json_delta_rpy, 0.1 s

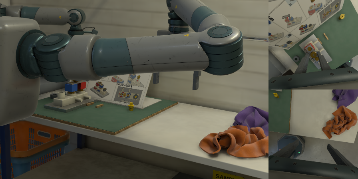R 417 -433 220, 0 0 -100, 0 -100 0, 128. L 623 133 131, 0 0 -100, -47 -88 0, 39. Base. Camera -775 -967 495, 84 49 -23, 51 -86 4

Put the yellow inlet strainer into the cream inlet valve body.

{"left": {"position": {"x": 2.3, "y": -10.4, "z": 2.4}, "rotation": {"roll": 0.0, "pitch": 0.0, "yaw": 4.1}}}
